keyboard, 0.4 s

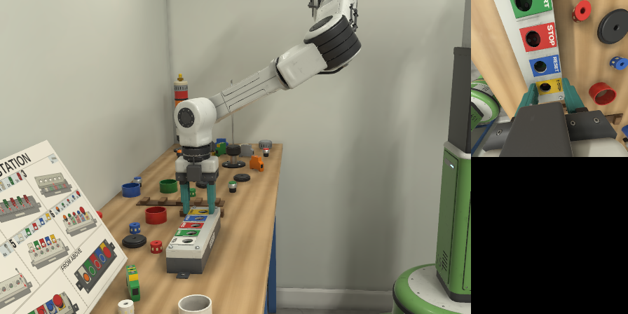R -98 395 1135, 0 100 0, -99 0 12, 50. Base. Camera 459, -1 23 97, 100 3 0

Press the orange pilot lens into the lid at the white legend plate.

> r4 w1 z14
